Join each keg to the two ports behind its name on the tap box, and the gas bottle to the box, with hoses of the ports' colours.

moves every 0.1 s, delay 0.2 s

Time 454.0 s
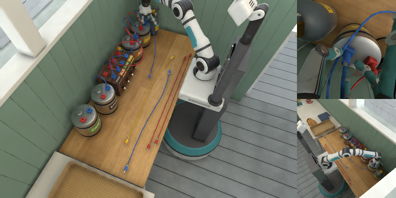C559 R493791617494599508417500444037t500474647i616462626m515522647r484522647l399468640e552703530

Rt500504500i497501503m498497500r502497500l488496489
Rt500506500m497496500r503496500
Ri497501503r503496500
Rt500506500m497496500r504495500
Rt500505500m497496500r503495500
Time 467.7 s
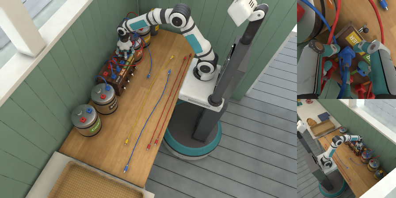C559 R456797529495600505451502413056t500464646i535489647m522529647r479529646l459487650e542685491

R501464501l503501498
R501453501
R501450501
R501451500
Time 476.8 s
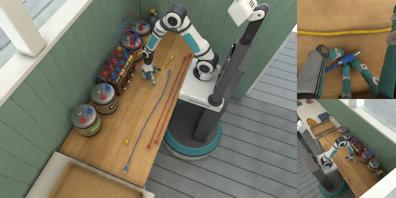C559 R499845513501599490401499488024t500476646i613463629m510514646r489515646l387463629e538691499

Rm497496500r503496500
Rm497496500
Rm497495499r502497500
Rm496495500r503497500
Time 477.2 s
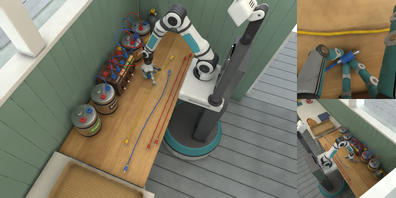C559 R499845513501599490401499488017t500476646i613463629m507510647r492511646l387463629e538691499

Rm499499499r503496500
hold
Rr504495502
Rt500507497m494494496r507492499l501500501
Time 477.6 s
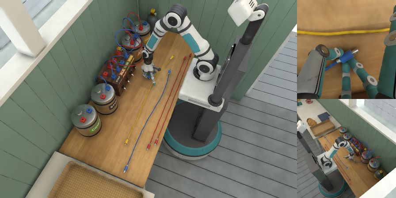C559 R499845513501599490401499488014t500475647i613463629m506507648r493508647l387463629e539691499

Rt500522488i497501503m486483487r511486487l505501504
Rt500534477i494502505m479474476r517478473l506502505
Rt500535473i494502506m478473472r520474467l506502505
Rt500534475i494502505l506502505
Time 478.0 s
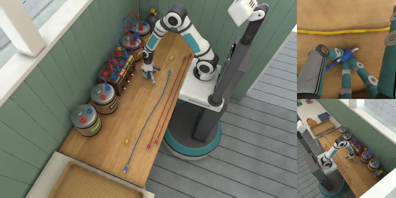C559 R499844513500599490401499488009t500478646i612464630m506505646r495505648l390464631e539691499

Ri494502505r521473470l506502505
Rt500532477i494502505l506502504
Ri494502505r521473469l506502504
Ri507498493
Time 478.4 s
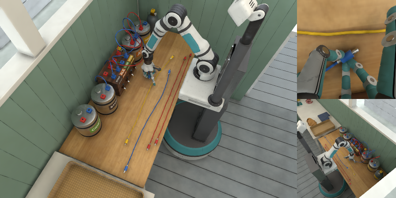C559 R499845513501599490401500488008t500479645i604466637m505506646r494506647l397466637e539691499

Ri507498494
hold
Ri506498494
hold
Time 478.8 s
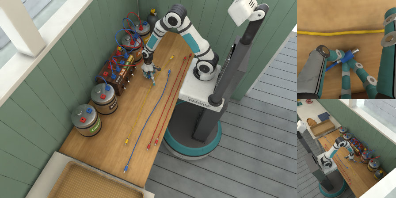C559 R499845513501599490401500488008t500479645i606466635m505506646r494506647l400467639e539691499

hold
hold
hold
hold
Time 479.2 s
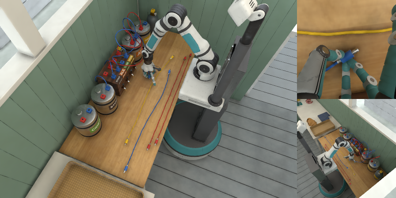C559 R499845513501599490401500488008t500479645i611464630m505506646r494506647l400468639e539691499

hold
Rt500499498m501501498r498504499l499500500
Rt500489500m506508501r494508501l499500500
Rt500486499l501500500
Rt500487500m506508500r494508500l501500500
Rt500500501m506508500r495508500
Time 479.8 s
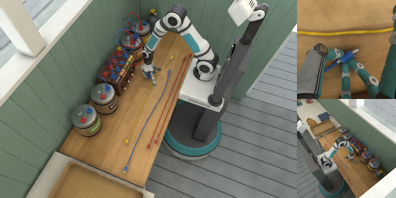C559 R499845513501599490401500488021t500471644i612464629m509510646r491509646l399467639e538691499

Rt500507501m506508500r495508500
hold
hold
hold
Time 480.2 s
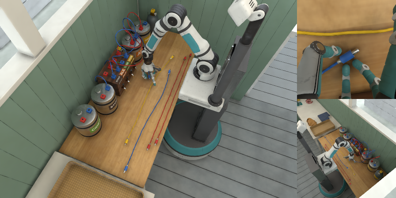C559 R499845513501599490401500488032t500471645i612464629m514518646r487516645l400467639e538691499

R503499500500502500500
R505499499500504500500
Rt500502500r498501503
hold
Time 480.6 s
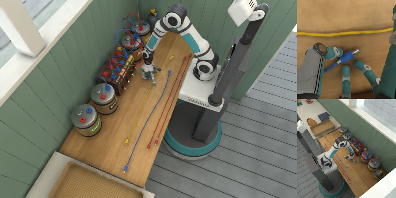C559 R500845513501600490401500490034t500473645i612464629m516520646r486518646l400467639e539691499

Rr498500503
Rr497502504
Rr496503504
R501499500500500500500r494505503
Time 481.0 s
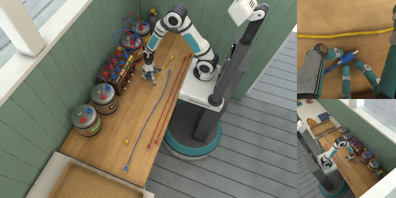C559 R500845513500600490400499491032t500475645i612464629m516520646r486517648l400467639e539690499

R501500500r492507502
Rr491508501
Rr492508500
Rr493508500
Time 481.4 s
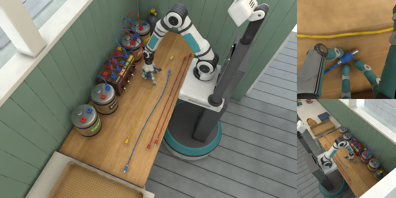C559 R500844513500600490400499491033t500475645i612464629m516520646r485518648l400467639e539690498

Rt500497502i501499500m500501500r501501499l489497492
Rt500500502m498498501r507496499l487496490
Rt500502501m497497500r506496499
Rt500504500m497497500r505496499
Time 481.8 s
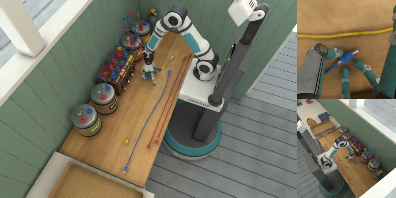C559 R500844513500600490400499491038t500474646i613463628m516521646r481523647l395466636e539690498

Rt500505500m496496500r504496500
Rt500504500m497496500r503496500
Rt500504500m497496500r503496500
Rt500505500m497496500r503495500
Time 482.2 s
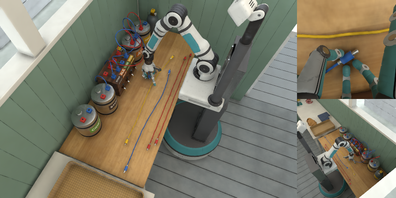C559 R500845513500600490400500491027t500478646i613463629m512517647r487518647l387463629e539690498

Rm497496500r503496500
Rt500505500m497496500r503496500
Rt500501499m499499499r501499499
Rt500513492i499501501m493490493r507490493l502501502
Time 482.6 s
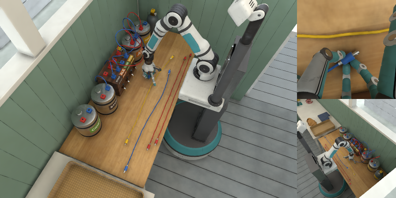C559 R500845513500600490400500491018t500482647i613463629m510514647r490513647l387463629e539690498

Rt500527481i496502504m486480483r514480483l506502505
Rt500535470i494502506m481472474r519473474
Rt500534472i494502505m483473476r518473476l506502505
Ri494502505r516473477l506502505
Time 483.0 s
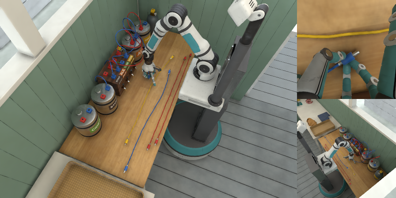C559 R500845513500600490400500491013t500485646i611464631m507512646r493512645l390464632e539690498

Ri494502505l506502505
Ri494502505l506502504
Rt500527480m487477482r513477482l504501503
Rt500511493i500500499m495491494r505491494l499500500
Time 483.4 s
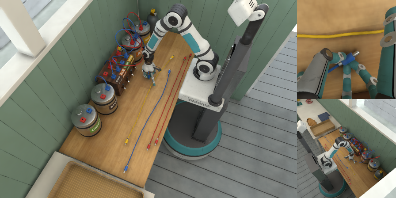C559 R500845513500600490400500491012t500486645i604466637m507512645r493512645l397467638e539690498

Rt500499500i504499497m500501500r500500501l496499497
Ri504499497r500501500
Rm500501500r500501500
Rt500500499m500500499r500500499
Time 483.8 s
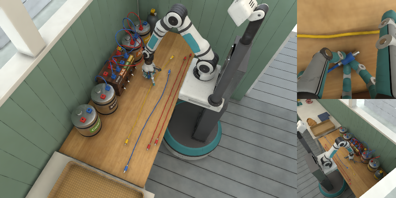C559 R500845513500600490400500491015t500483646i601467639m507513646r492513646l397467638e539690498

Rt500498499i502499498m502501499r499501499
Rt500496499m503503499r497503499
Ri503499498
Rt500498501i503499498m503503501l498499498
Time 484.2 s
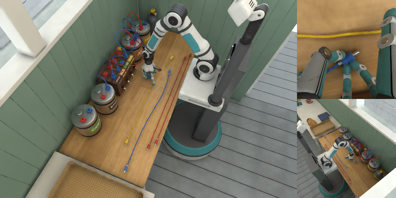C559 R500845513500600490400500491019t500481645i602467638m509515645r492515645l396466636e539690498

Ri504499497m503502501r497502501l495498496
Rt500499501i504499497l493498495
Rt500499501i504498496m502501501r498501501l494498495
Ri505498496
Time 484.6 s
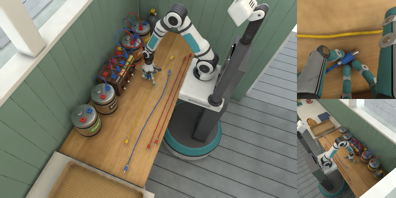C559 R500845513500600490400500491026t500479646i605466636m512518646r488517646l391465633e539690498

Rt500499501r499501501l498499498
hold
R501501500i504499497
R501502500i504499496
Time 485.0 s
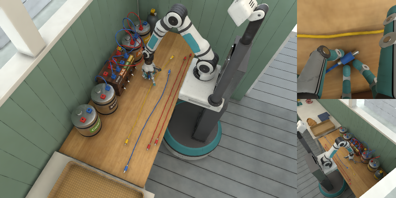C559 R500845513500600490400500491028t500478647i608465634m513518647r487518646l388464630e539690498

R501502500
Ri503499497
Rr499501501
hold
